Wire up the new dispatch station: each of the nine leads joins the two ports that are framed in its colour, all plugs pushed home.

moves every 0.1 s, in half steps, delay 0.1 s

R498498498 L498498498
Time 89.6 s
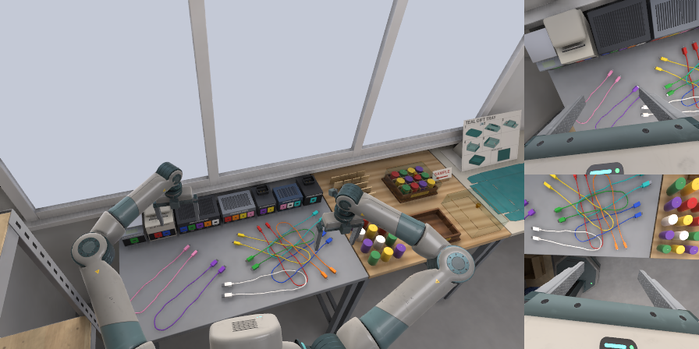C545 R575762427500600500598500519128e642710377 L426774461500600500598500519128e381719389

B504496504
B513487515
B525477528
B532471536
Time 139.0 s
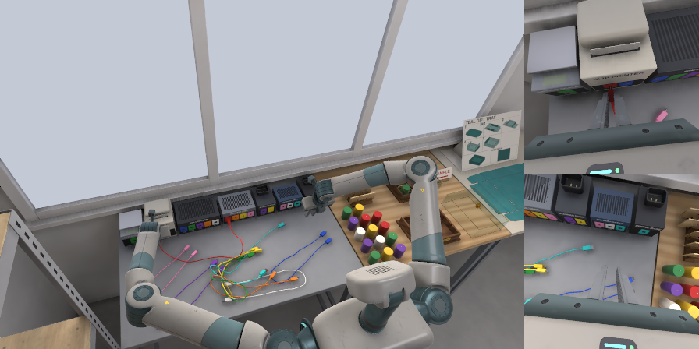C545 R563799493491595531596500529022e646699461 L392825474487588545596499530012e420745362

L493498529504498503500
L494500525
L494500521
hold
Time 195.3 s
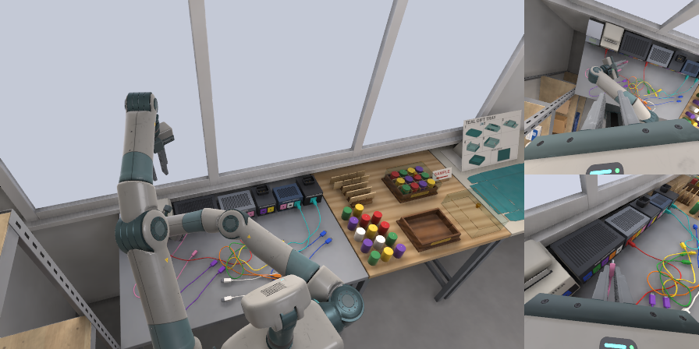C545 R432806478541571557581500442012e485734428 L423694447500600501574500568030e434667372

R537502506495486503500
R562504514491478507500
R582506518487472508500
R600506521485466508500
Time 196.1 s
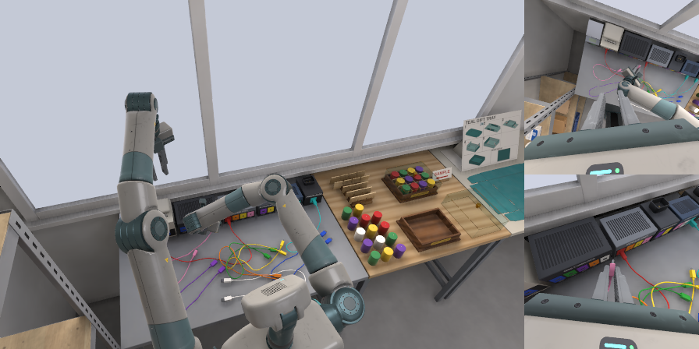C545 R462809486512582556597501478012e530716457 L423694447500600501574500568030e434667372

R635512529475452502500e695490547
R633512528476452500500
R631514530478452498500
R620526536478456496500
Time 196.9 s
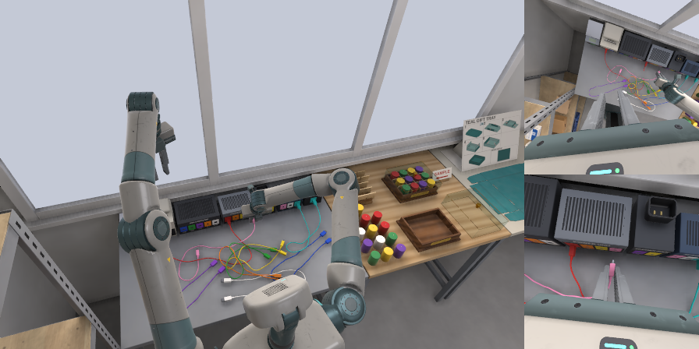C545 R500820500490594534596500528012e583721465 L424694447500600501574500568030e434667372

R495530519e483520507
R494514509e491514505
Re493508503
hold
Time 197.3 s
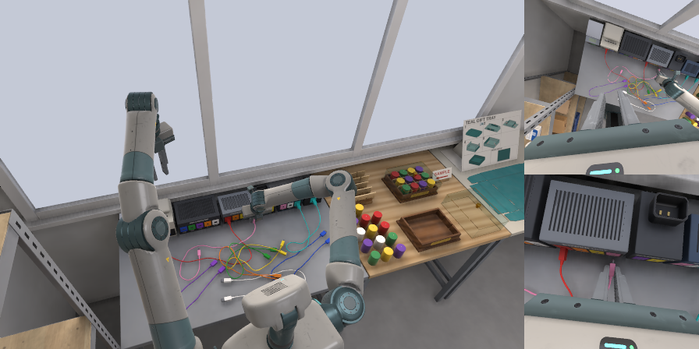C545 R500826503490594533596500529012e582725466 L423694447500600501574500568030e434667372

hold
hold
R498498498500498500500
hold
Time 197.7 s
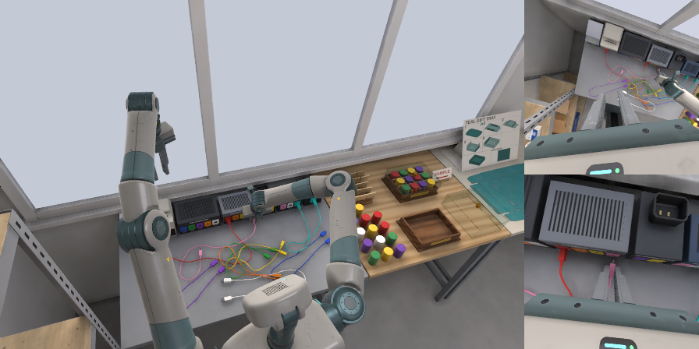C545 R500826504490594533596500529012e582725467 L423694448500600501574500568030e434667372

hold
hold
hold
hold
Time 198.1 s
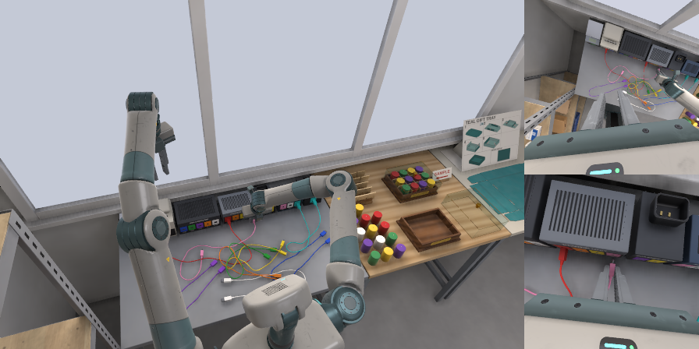C545 R500826504490594533595500530012e582725467 L423694447500600501574500568030e434667372

hold
hold
hold
hold
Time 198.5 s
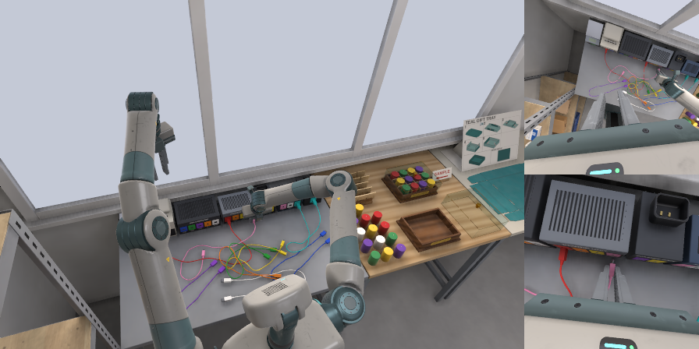C545 R500826504490594533595500530012e582725467 L423694447500600501574500568030e434667372

hold
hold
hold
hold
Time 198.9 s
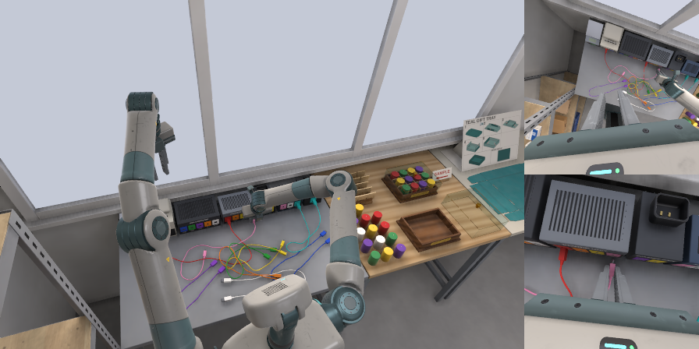C545 R500826504490594533595500530012e582725467 L423694447500600501574500568030e434667372

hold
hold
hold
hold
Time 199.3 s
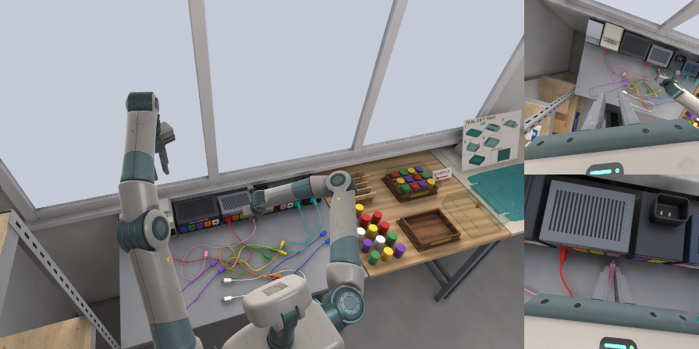C545 R500826504490594533595500530012e582725467 L423694447500600501574500568030e434667372

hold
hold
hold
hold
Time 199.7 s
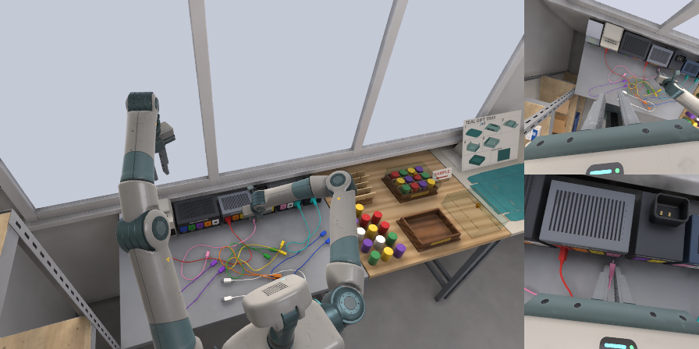C545 R500826504490594533595500530012e582725467 L423694447500600501574500568030e434667372

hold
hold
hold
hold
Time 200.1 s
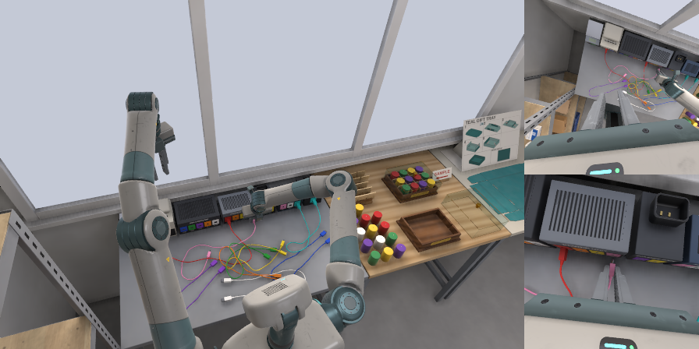C545 R500826504490594533595500530012e582725467 L423694447500600501574500568030e434667372

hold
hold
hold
R497496504502500500500
R495494507502498500500
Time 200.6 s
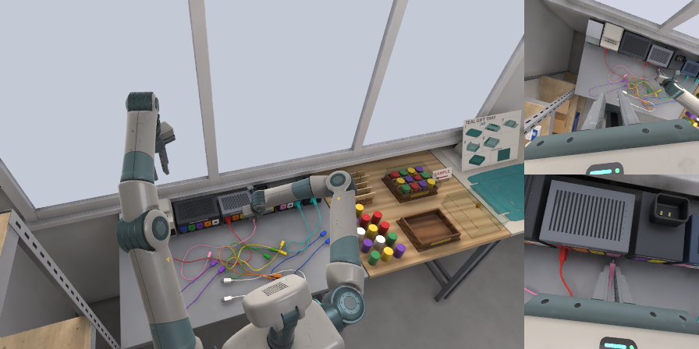C545 R500826504490594533595500530012e582725467 L423694447500600501574500568030e434667372

R492496513
R491496515
R493498517
R493498519
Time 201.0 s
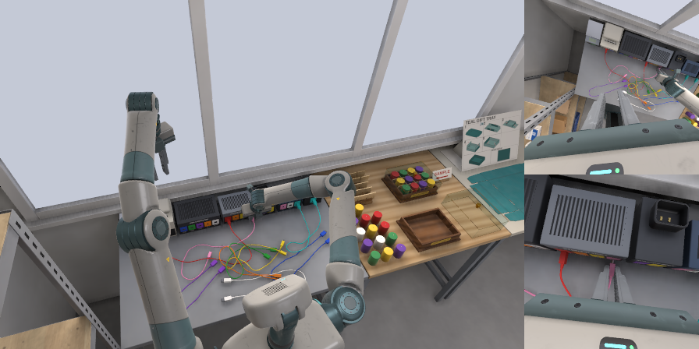C545 R499825506489594534595500531012e581725467 L423694447500600501574500568030e434667372

R492496521
R492498523
R492498523
R494498521
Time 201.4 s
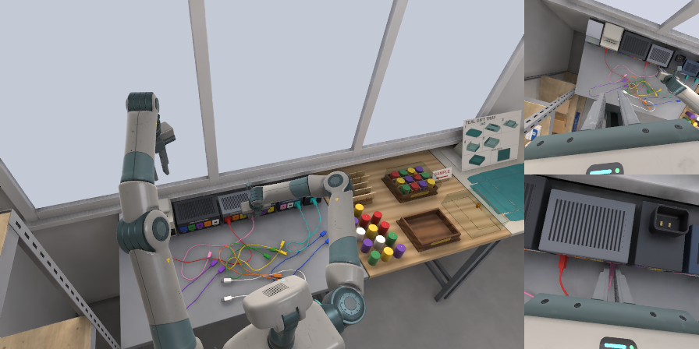C545 R498825508490594532595500531012e579726467 L424694447500600501574500568030e434667372

hold
R495498519
R496498512
R499498504
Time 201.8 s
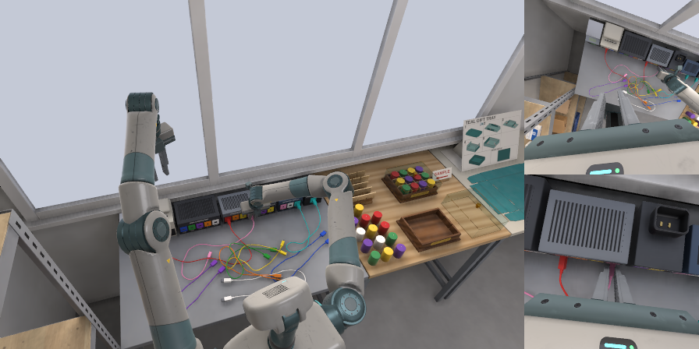C545 R498825508490594532595500530012e579727467 L424694447500600501574500568030e434668373

R500498498
R501498496
L499498494500500500500
hold
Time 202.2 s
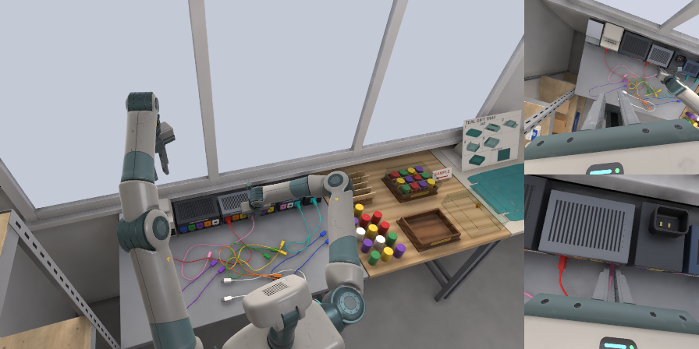C545 R498825508490594533595500530012e580726467 L423694448500600500574500568030e434667373

hold
L501498494
hold
hold
hold
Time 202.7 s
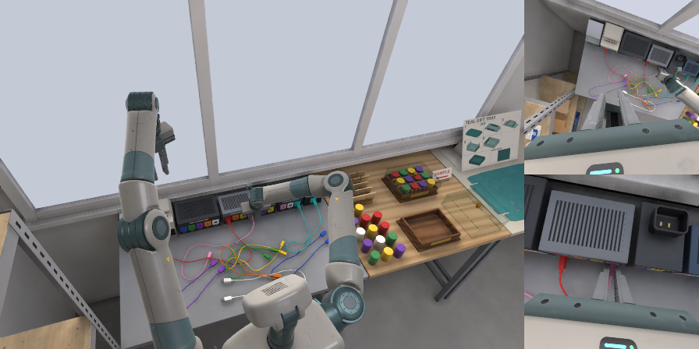C545 R498825508489594534595500531012e580726467 L423694447500600500574500568030e434667372

R499496496
R497496493
hold
hold
hold
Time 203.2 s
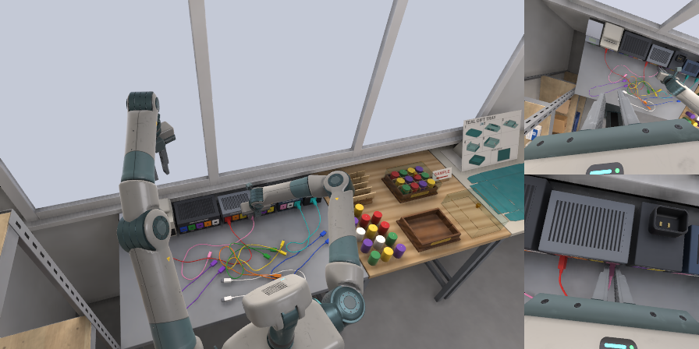C545 R498825508489593534595500530012e580726467 L424694448500600500574500568030e434667372

R497496493500498500510
hold
hold
hold
R500496498
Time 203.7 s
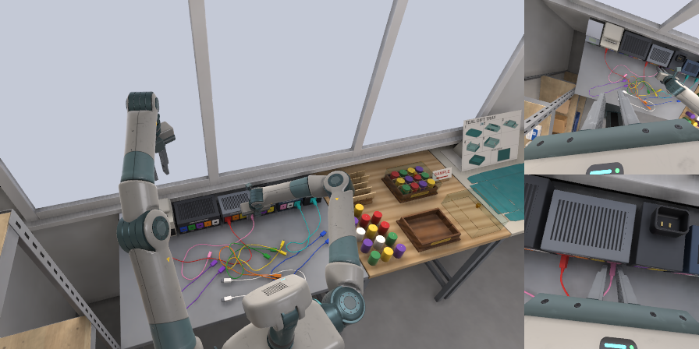C545 R497825508489593534595500531022e580726467 L423694447500600500574500568030e434667372

R501484494 L499500496
R500466486500502500508e503476494
R491440466498508500500
R477426445496514499500
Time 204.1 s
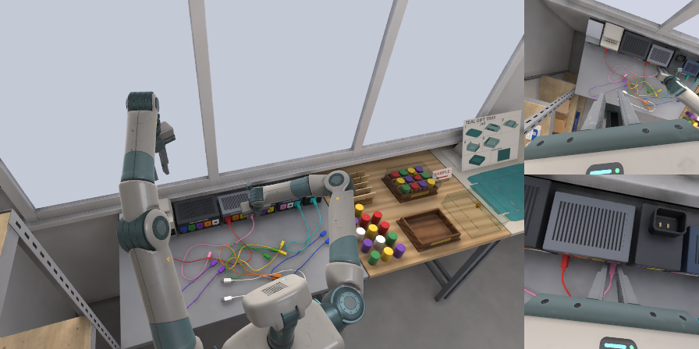C545 R498823507489593534595500531027e581724467 L423694448500600500574500568030e434667372

R447438426494520499500
R421464414492526499500
R402486407492528499500e381480496
R396496404492530499500
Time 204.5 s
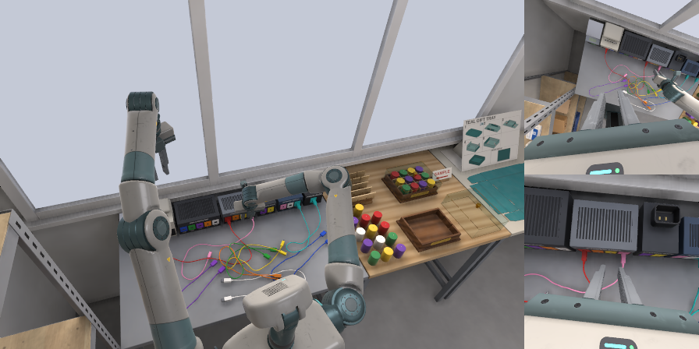C545 R488812493494595531599501517030e568716465 L423694447499600500574500568030e434667372

R396496404492528499500
R398498404492530499500
R398504404492528501500
R400514406492528501500e379514474
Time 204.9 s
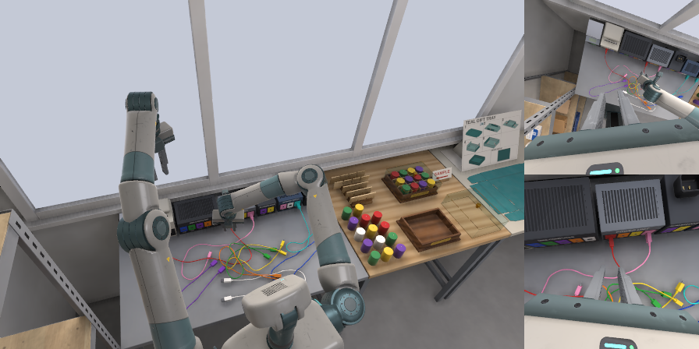C545 R471812478500596528600500501030e550715463 L423694447500600500574500568030e434668373

R409534414491528503500e389528475
R423550426491526503500e402540478
R448552445494520501500
R469542466496512501500
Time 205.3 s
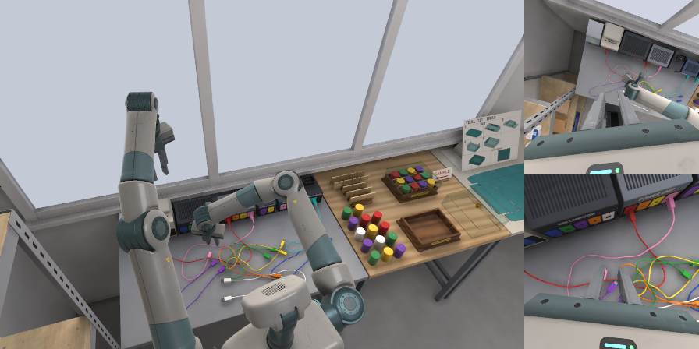C545 R455818462504597522599500483030e530718458 L423694447500600500574500568030e434667372

R487522484
hold
R500500498
hold
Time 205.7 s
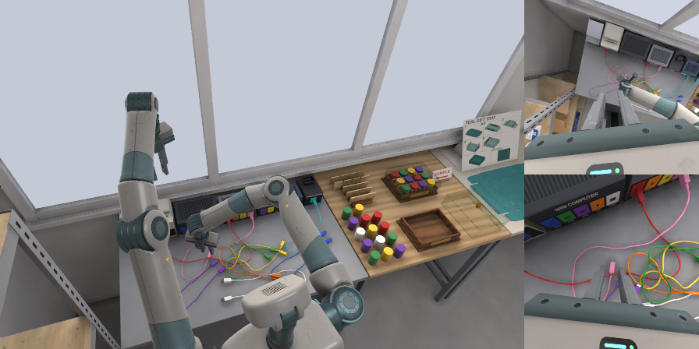C545 R450823458505598520597500477030e524723456 L423694447500600500574500568030e434667372

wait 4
R502498500
hold
hold
hold
R502506498502500500493
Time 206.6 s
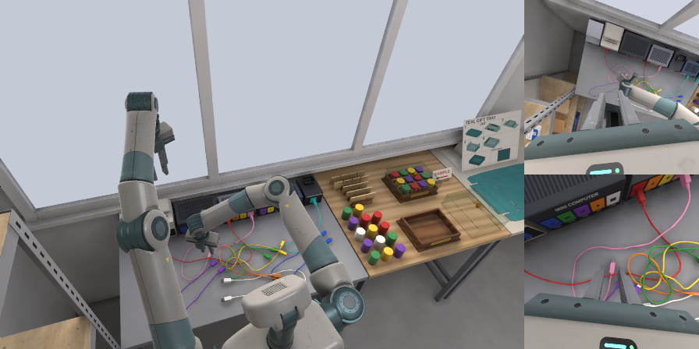C545 R450823458505598520597500478030e524723457 L423694447500600500574500568030e434667372

R502516498
R502528498
R502534498
R502534498
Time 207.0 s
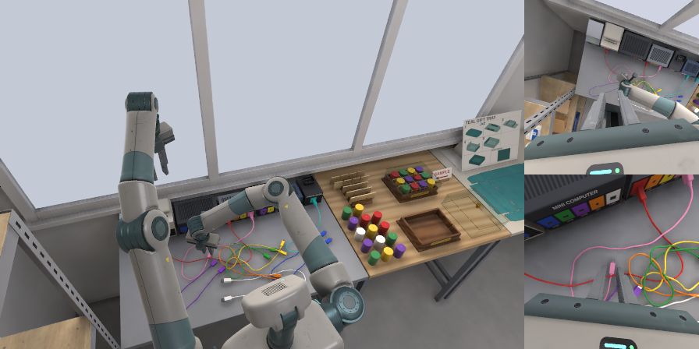C545 R451826458505598521598500478023e524724457 L423694447500600500574500568030e434667372

R502526498
R500518498
R500510498
hold
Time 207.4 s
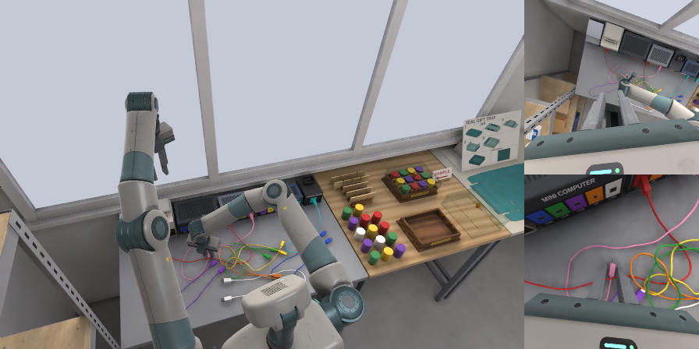C545 R451832458505598521597500478023e523728457 L423694447500600500574500568030e434667372

hold
hold
R502498498500500500477
hold
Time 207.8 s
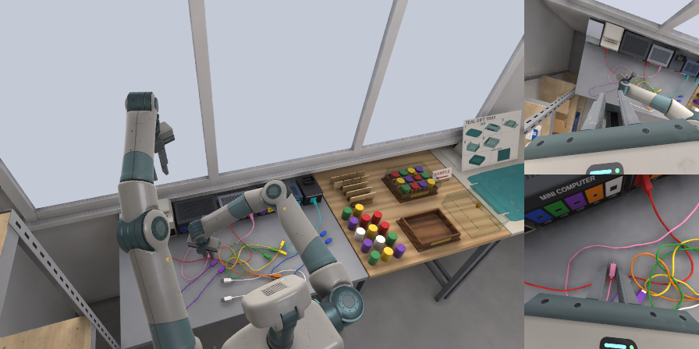C545 R451832458505598521597500478023e523728457 L423694447500600500574500568030e434667372

hold
hold
R500496498
R500482500
R502462502502500500500
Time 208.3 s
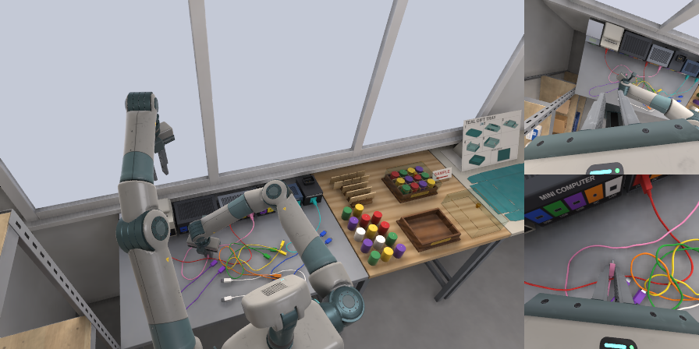C545 R451832458505598521597500478012e523728457 L423694447500600500574500568030e434667372

R506428515519500497500
R511404532538500492500
R514390551551500486500e463410453
R518396562555500485500e460420451
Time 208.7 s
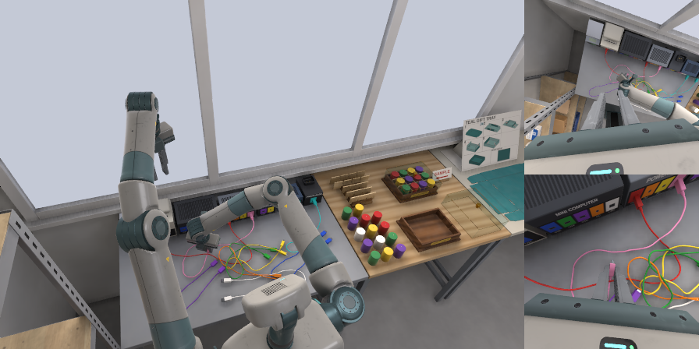C545 R452819462507594535598501478012e521716453 L423694447500600500574500568030e434667372

R515420557545500487500e468444460
R513448545532502491500
R508474526519502495500
R504488511508500499500
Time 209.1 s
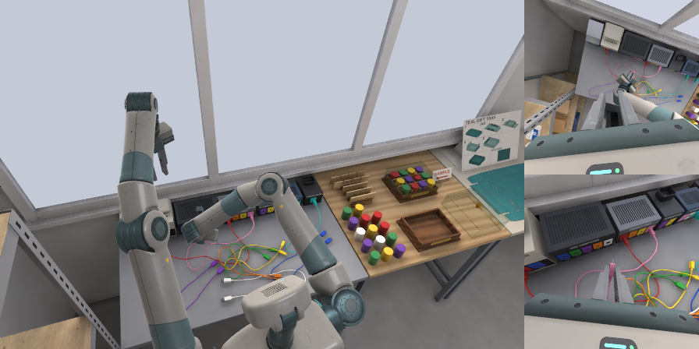C545 R454807471513582556598500478012e517708448 L423694447500600500574500568030e434667372

hold
hold
hold
hold
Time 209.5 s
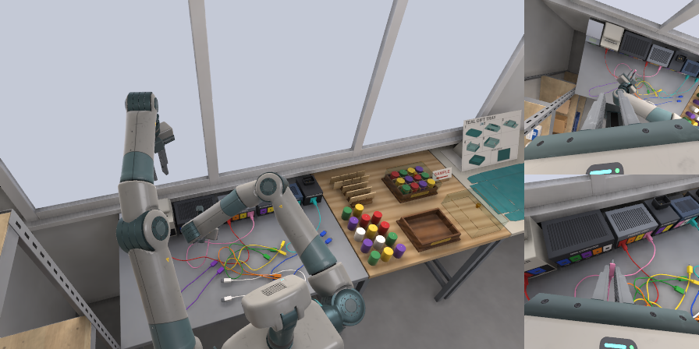C545 R454805473513580559598500478012e516707447 L423694447500600500574500568030e434667372

R516500503498498500500
R535502510496494501500
R567504523491490503500
R596504534488486502500
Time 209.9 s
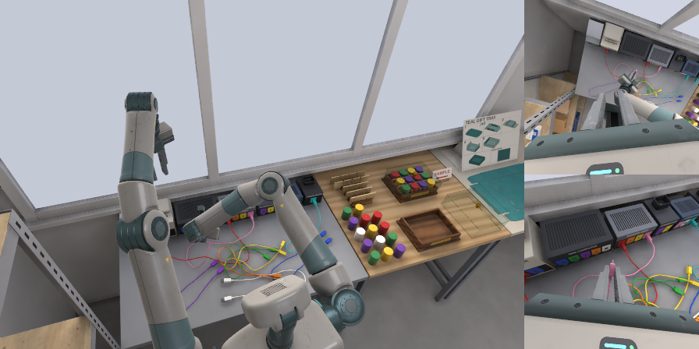C545 R456806474512580558598500479012e519706448 L423694447500600500574500568030e434667372

R617506542486482502500
R624508545483480503500e653494546
R626510545482480501500
R624508545482480501500
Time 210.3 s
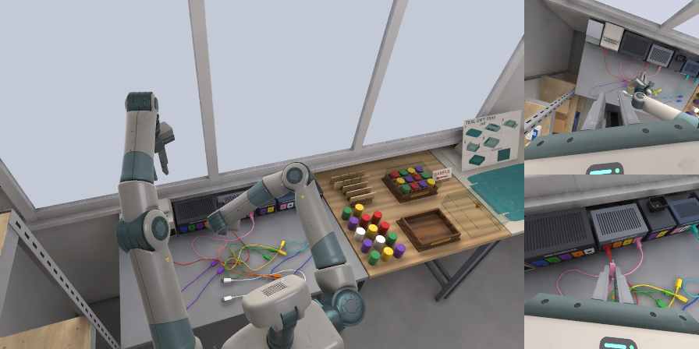C545 R475807481505585552600500490012e543704457 L423694447500600500574500568030e434667372

R625508543482480499500e677550532
R625508543484480499500e684574525
R626508545484480499500
R626508547484480499500
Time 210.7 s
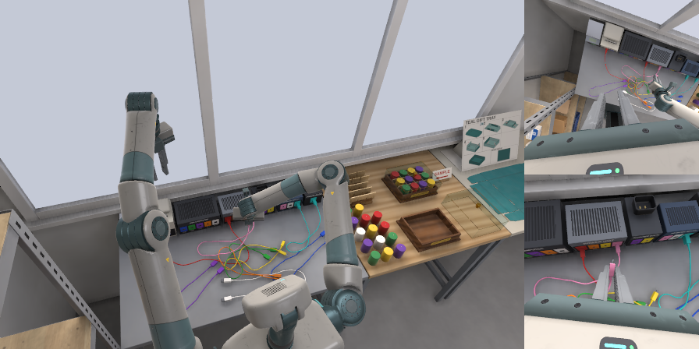C545 R497809490498591542600500503012e575710463 L423694447500600500574500568030e434667372

R624506545484480497500e643554481
R623508543484480497500
R622510545485480495500
R617516550485480495500
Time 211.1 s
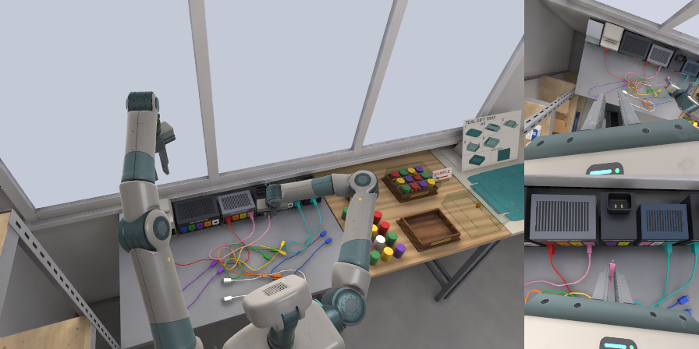C545 R521811499494595532599500516012e604720460 L423694447500600500574500568030e434668372

R600534557487482496500
R575554561488484496500
R539558555
R511552542e477524516
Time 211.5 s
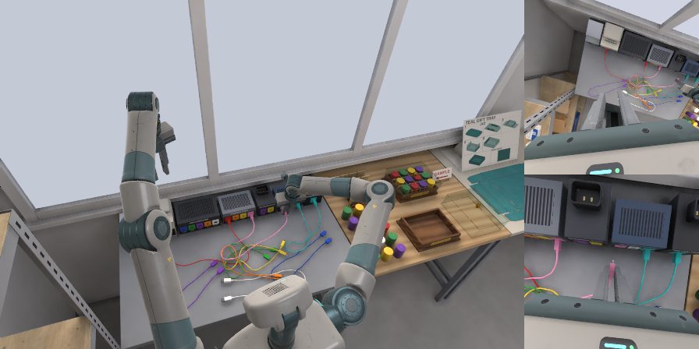C545 R539817510493597522596501527012e617728457 L424694447499600500574500568030e434668373

R498534526e475512514
R494518511
R497506504
hold
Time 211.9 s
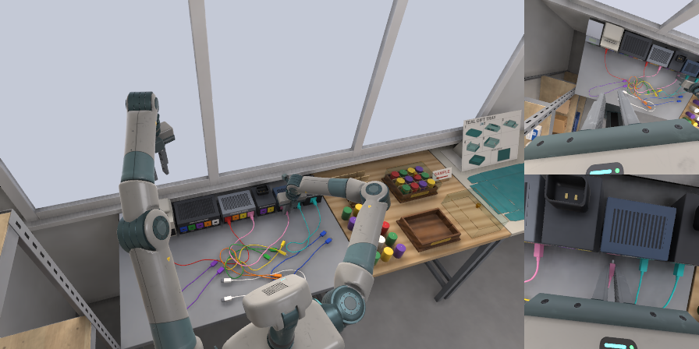C545 R541825516493598521596500529012e613731459 L423694447500600500574500568030e434668372

hold
R498498498
hold
R499496496500498500500
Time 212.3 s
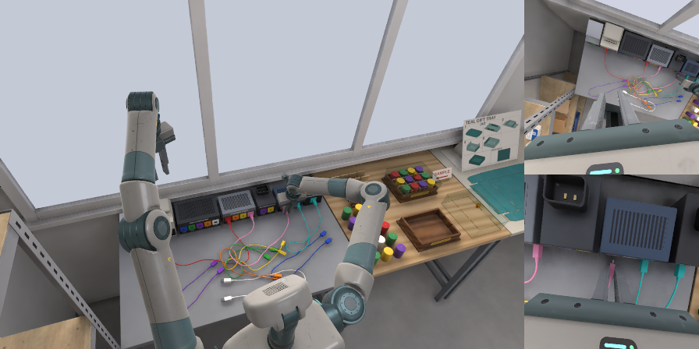C545 R541825516493597521596500529012e613731459 L423694447500600500574500568030e434668373

hold
R498496500
R495496505
R492496509
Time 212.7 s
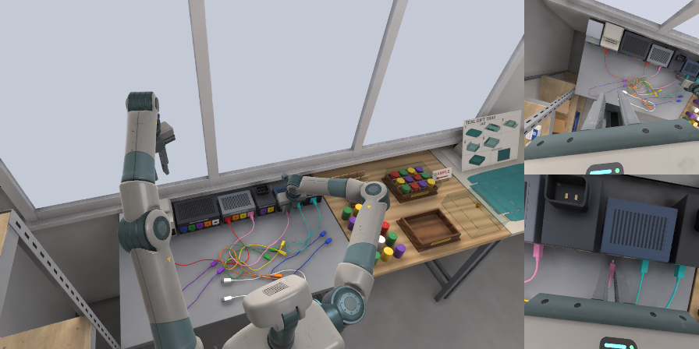C545 R540825517493597521595500530012e613731459 L423694447500600500574500568030e434668373

R492496511
R493496515502498500500
R493496519
R492496521
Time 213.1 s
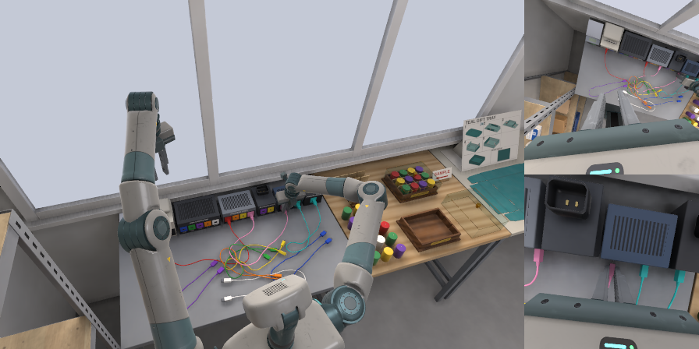C545 R539825519493598521595500530012e611731460 L423694447500600500574500568030e434668373

R492496523502500500500
R492496523
R492498521
R493498519
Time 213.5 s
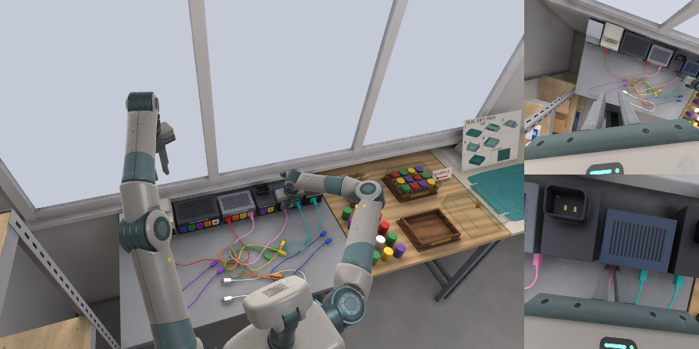C545 R539825521494598519595500530012e609732461 L424694447500600501574500568030e434668373

hold
R493498515
R497498506
R498498500
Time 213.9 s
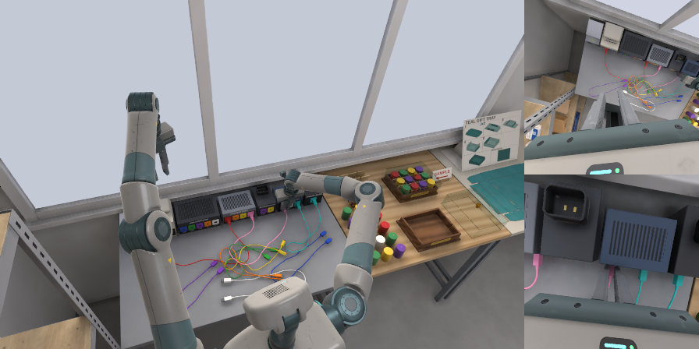C545 R539825521494598519595500530012e608732461 L424694447499600501574500568030e435668373

R499498496
R499496494
hold
hold
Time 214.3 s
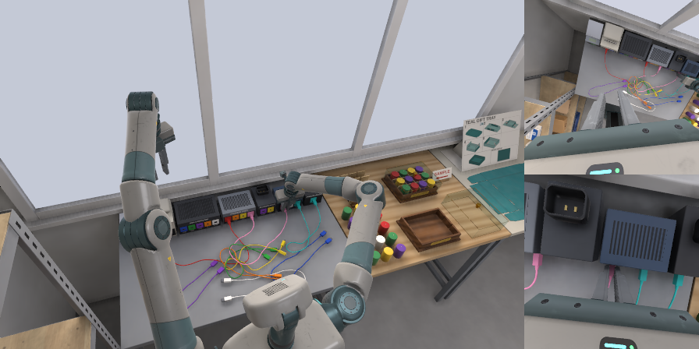C545 R539825521493597521595500530012e610732460 L423694448500600500574500568030e434668373

hold
R499496496500500500510
hold
hold
